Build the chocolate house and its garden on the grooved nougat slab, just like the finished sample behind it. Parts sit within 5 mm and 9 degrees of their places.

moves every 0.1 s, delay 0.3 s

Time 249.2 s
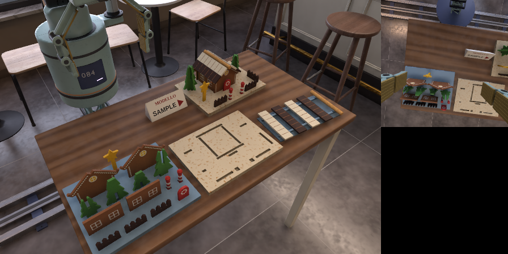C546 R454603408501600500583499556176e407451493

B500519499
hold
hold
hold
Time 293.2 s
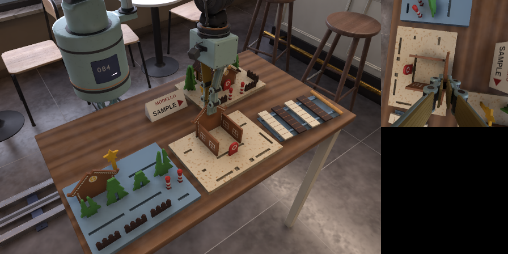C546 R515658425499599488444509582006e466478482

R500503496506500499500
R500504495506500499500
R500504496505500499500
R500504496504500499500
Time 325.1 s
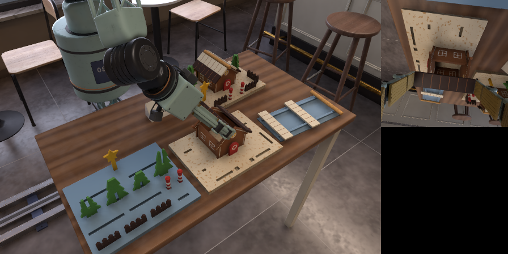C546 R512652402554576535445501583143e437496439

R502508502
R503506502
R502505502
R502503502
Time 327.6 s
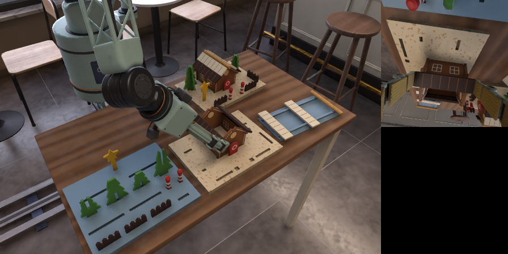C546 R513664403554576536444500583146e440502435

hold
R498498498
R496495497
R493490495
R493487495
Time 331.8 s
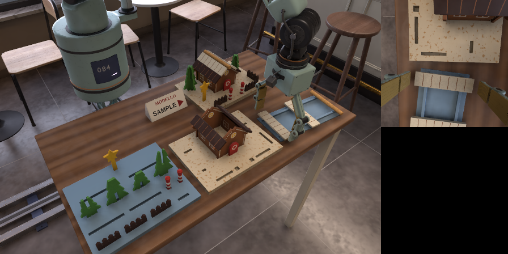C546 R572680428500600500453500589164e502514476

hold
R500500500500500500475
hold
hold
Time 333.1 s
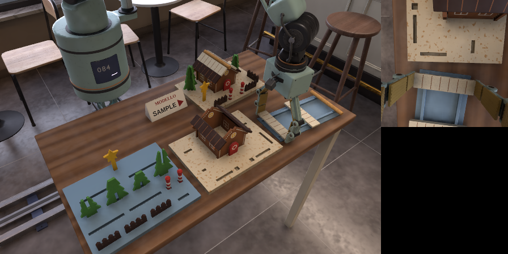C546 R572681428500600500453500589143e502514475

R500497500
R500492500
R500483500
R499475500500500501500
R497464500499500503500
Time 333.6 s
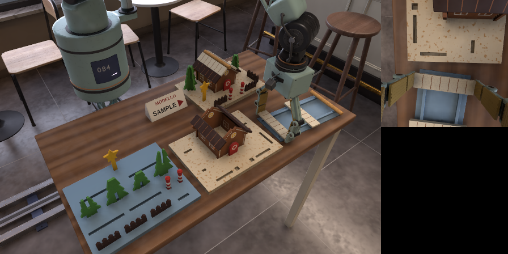C546 R572680428500600501454500589143e502513475

R493457499497499506500
R486453498494498511500
R478452497492497516500
R472455496490497519500
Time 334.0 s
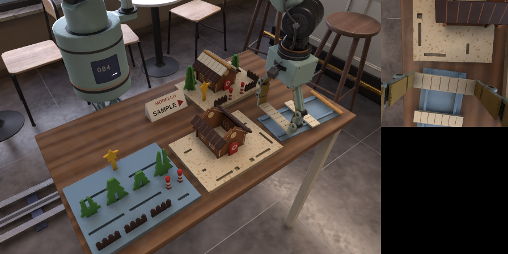C546 R571667428498600499453500588143e498506479

R466460496489497520500
R462467495488497520500
R459475492489498520500
R460487489489498519500
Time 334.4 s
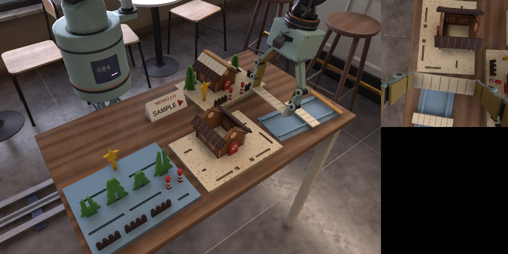C546 R560648427478597487449500586143e496498488

R461500486490498517500
R464513484490498516500
R467521483491498514500
R474523486493498511500
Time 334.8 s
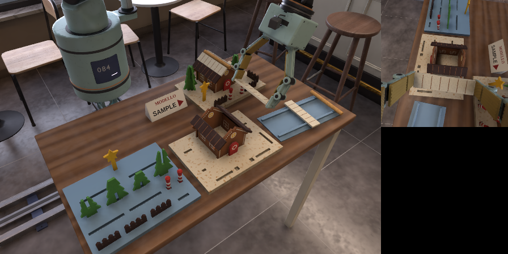C546 R544642423458587473446500584143e497497491

R480520489495498507500
R488515492
R492512494
R496506497
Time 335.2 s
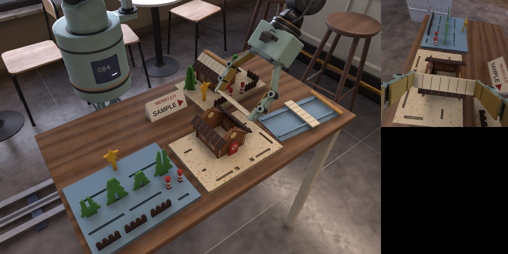C546 R533650417447577465444500583143e502504489

R498503499
hold
hold
hold
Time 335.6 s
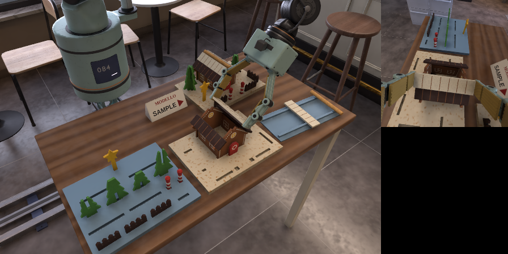C546 R530653416447577464444500583143e503505488

R499501499
R498502498
R497505497
R497507497
R497508498
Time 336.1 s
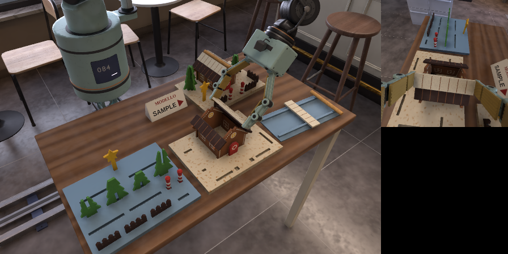C546 R530654415447577464444500583143e503505487

R497507499
R498505499
R499503499
hold
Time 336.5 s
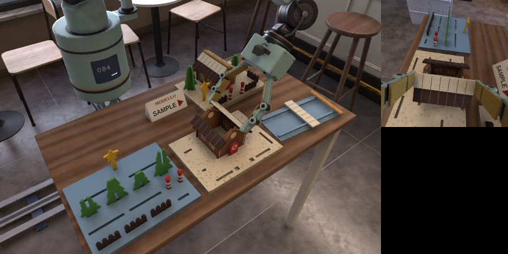C546 R529657414447576464444500583143e503507486

R499500500
hold
hold
hold
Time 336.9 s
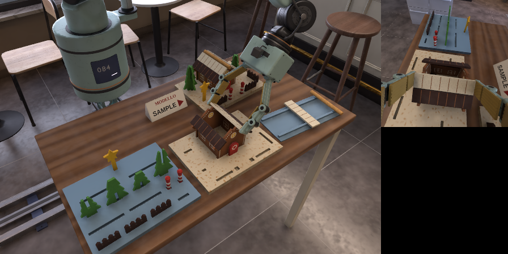C546 R528658414447577464444500583143e503507486

R500500500500500500518
hold
hold
hold
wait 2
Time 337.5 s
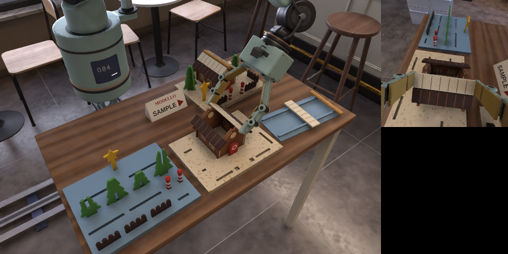C546 R528658414447577464444500583151e503507486

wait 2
R502498501
R505494503
R509487506
R514482510501501499500
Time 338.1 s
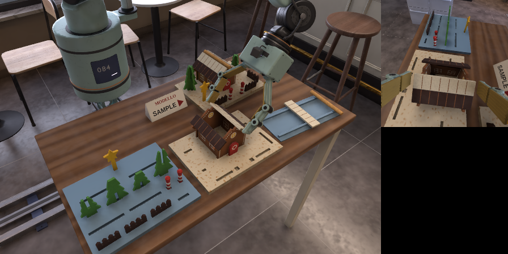C546 R528657414447577464444500583161e503507486

R522478514502501497500
R530477517503501495503
R539480521506502492500
R547488522508502489500
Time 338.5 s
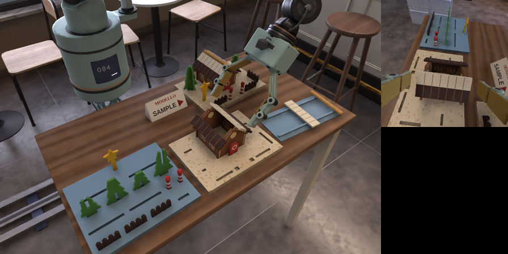C546 R534651418448578465444500583161e503504489

R550500521510503486500
R551509521510503485500
R551518519510503484500
R551524518510503484500
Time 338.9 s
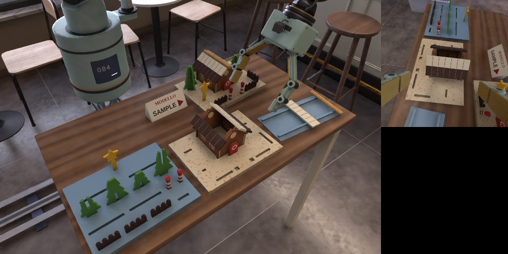C546 R552645427458587474447500585164e503502493

R549527516510503483500
R548529515510502482500
R547531515510502482500
R547530514509502483500
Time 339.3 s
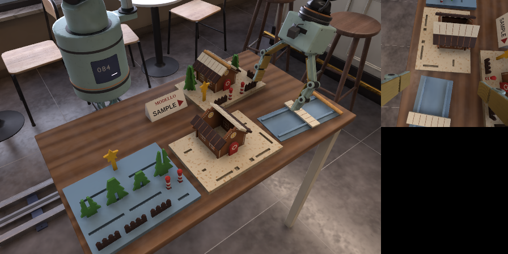C546 R573653434475596486451499587164e507507491

R541527513507502486500
R534522511505502489500
R525516508503501492500
R518513505
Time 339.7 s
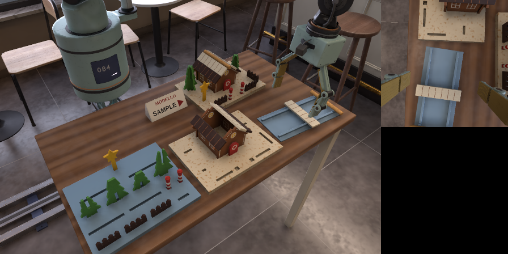C546 R591665440493600497453499588164e511515488

R511507503
R506505501
hold
hold
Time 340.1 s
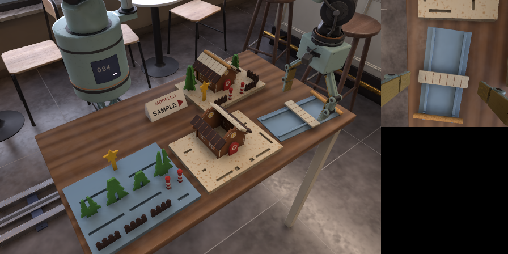C546 R600670442499600500454499589164e514520488

R500500500
hold
R500501501
R500503501
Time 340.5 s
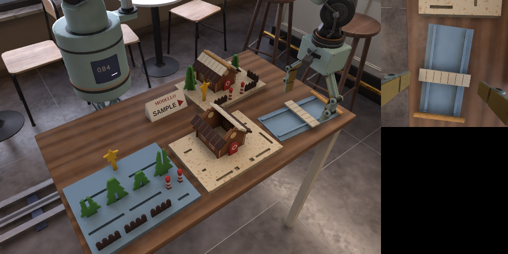C546 R600671442500600500454500589164e514520488

R500507500
R500513500
R500518500500500499500
R500519501
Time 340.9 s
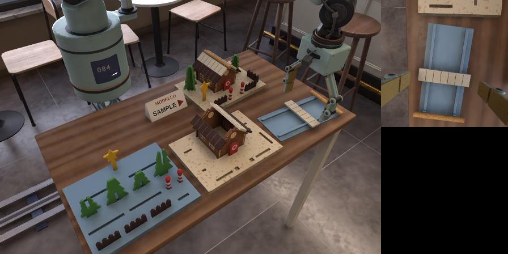C546 R600672443500600500454500589164e514520487

R500516500
R500511500
R500508500
R500504500
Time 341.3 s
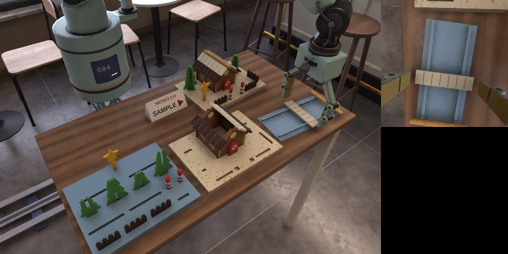C546 R600679443500600500454500589164e516524486

hold
hold
R500500500500500500476
hold
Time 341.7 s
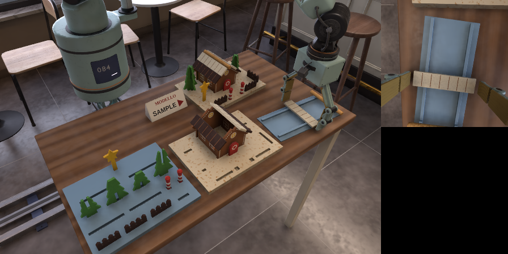C546 R600681443501600500454500589164e516525486

hold
hold
hold
hold
hold
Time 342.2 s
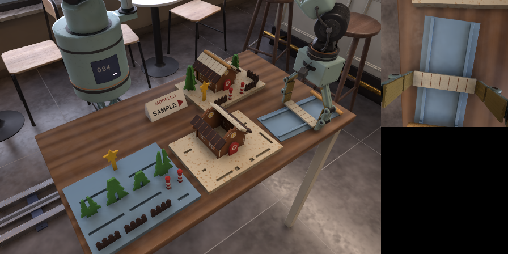C546 R600681443501600500454500589145e516525486

R500500500501500500495
hold
hold
hold
hold
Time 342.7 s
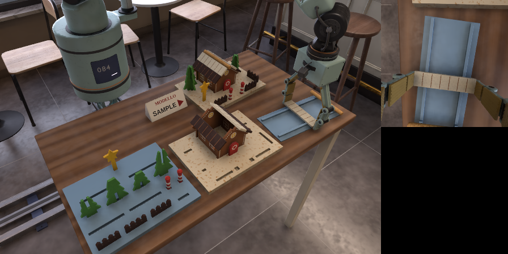C546 R600681443501600500454500589143e516525486

hold
R500497500
R500492500
R500483500
R500475500
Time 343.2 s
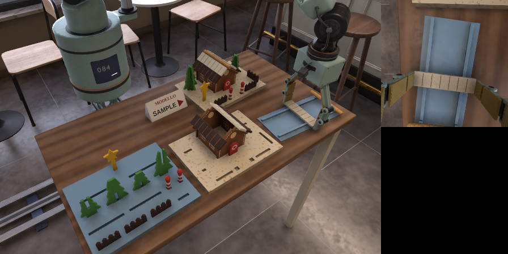C546 R600681443501600501454500589143e516525486

R499466500
R499459499
R497459498
R493464496
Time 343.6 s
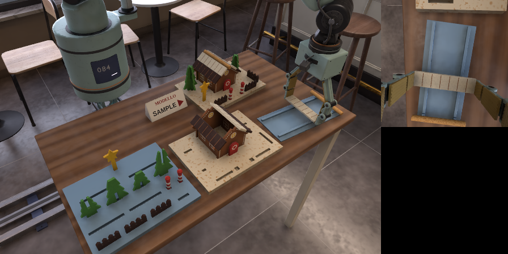C546 R600672443501600500454500589143e513519487

R483470492501499499500
R472473487503499496500
R460477482505499493500
R454482478507498490500
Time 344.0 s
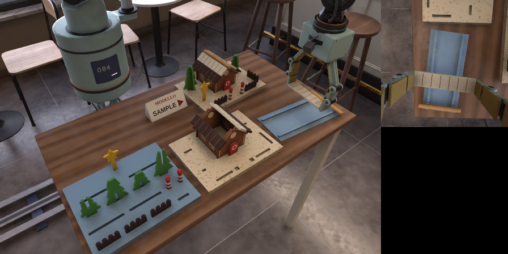C546 R597656441502600500453501588143e507509489

R450487477508498489500
R449490476508498489500
R449493476508498489500
R449495475509497489500
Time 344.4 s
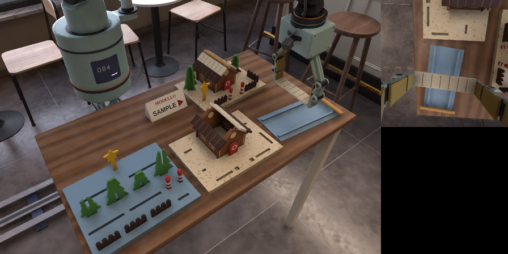C546 R579649433515599507451501587143e489495482

R449497475509497489500
R449498475509498488500
R448499476509498489500
R449500476509498489500
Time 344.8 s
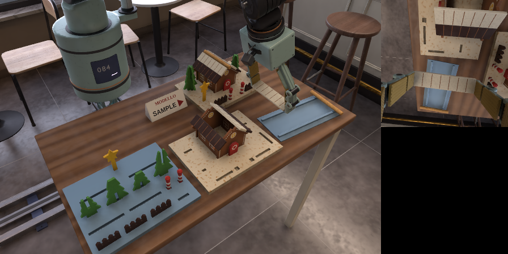C546 R558646424531594518448501585143e471488471

R449501476509497489500
R449503477508497489500
R448506477507498491500
R451508479506498493500
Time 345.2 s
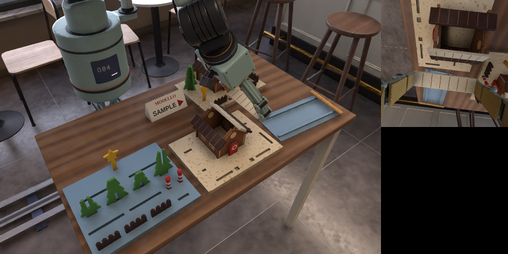C546 R537646414545585528446501584143e454488457

R463510484504499496500
R478511491
R492510498501499501500
R498509501
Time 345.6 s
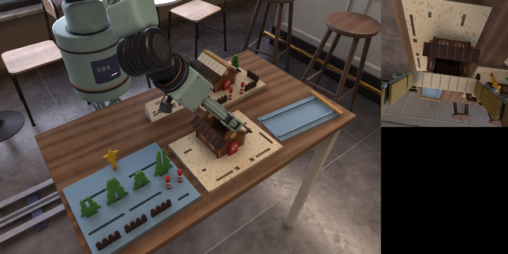C546 R518649406554576535444501583143e441493444

R502508502500500501500
R502505502
R502503502
hold
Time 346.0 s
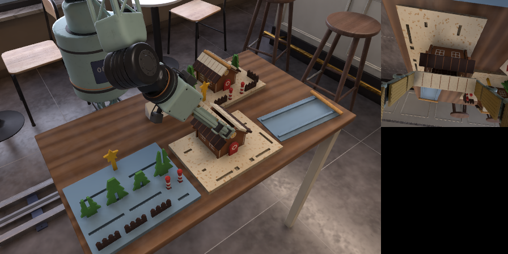C546 R516652406554576537443500582143e440495441

R501501501
hold
hold
R501501500
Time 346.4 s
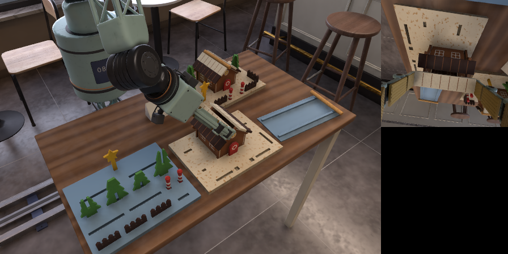C546 R516653406554576536444500583143e441495441

R502502501
R503505502
R504507503
R504508502
R503507502
R502505501
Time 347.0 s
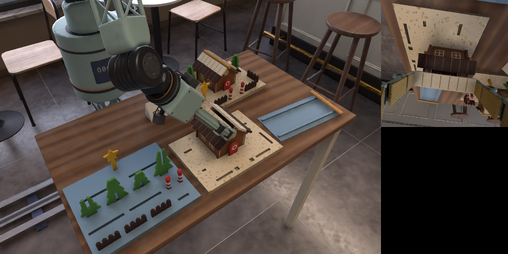C546 R517655407554576536444500583143e442497441

R501504501
hold
hold
hold
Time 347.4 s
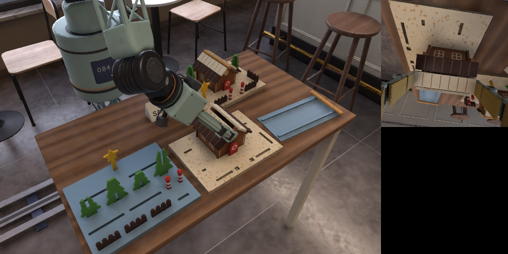C546 R519657407554576536444500583143e443498440

R500500500500500500518
hold
hold
hold
hold
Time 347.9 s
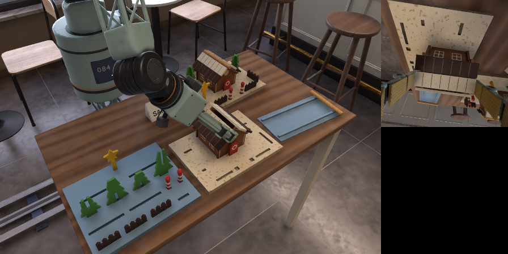C546 R519658408554576536444500583143e443498440

hold
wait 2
R498497498
R496494497
R492488494
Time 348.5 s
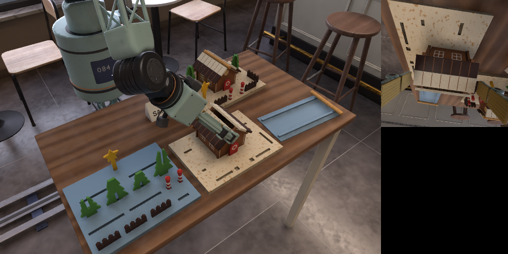C546 R519658407554576536444500583161e443498440

R490485493
R495484496
R505486501500501500500
R523487510500503501500
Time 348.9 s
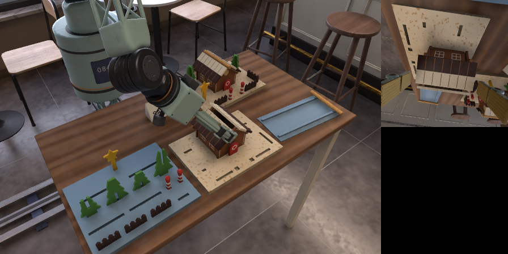C546 R516654405554576536444500583161e440496441

R537485517499506502460
R547485522498510504460
R549486523497514506460
R546489521496518507460
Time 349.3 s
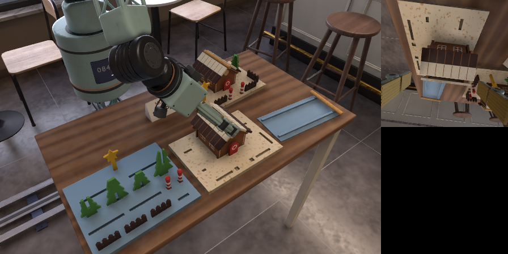C546 R523648408554577534448500585160e444491447

R543491520496519507460
R541491519496519507460
R540493519497519507460
R538493518498518507460
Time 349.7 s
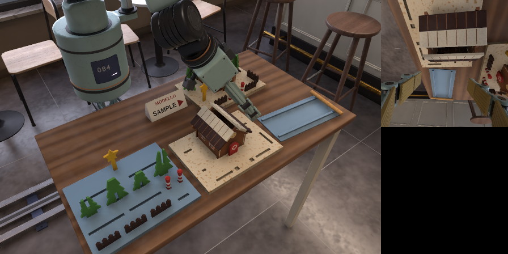C546 R542643417553583519468499595105e454483463

R534494517498517507460
R532495514498515506464
R530494514499514505500
R527495513499513505500
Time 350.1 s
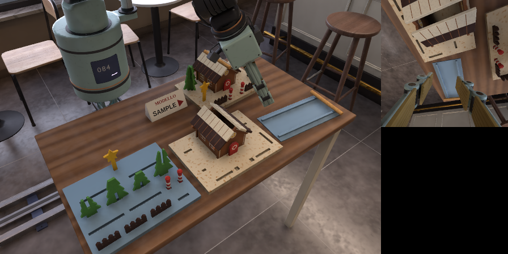C546 R558641424546589504493499600047e463478477

R526496513500513505500
R527496513500513505500
R526497512500512505500
R527498513501512505500
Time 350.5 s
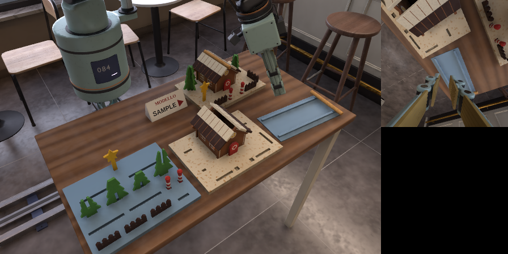C546 R569639430539592496512500599026e471478486

R529498514501514505500
R531499514501515505500
R535499517501517506500
R537499518502518506500
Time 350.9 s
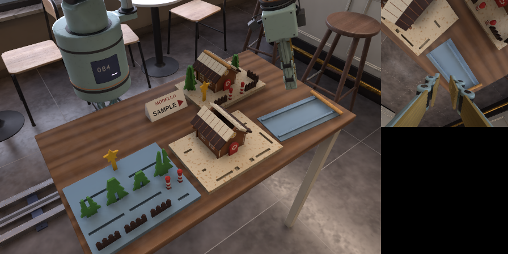C546 R580637435531595491530499595026e480481492

R540504519503519507500
R540506519504519506500
R540509520504519506500
R539512520505519505500
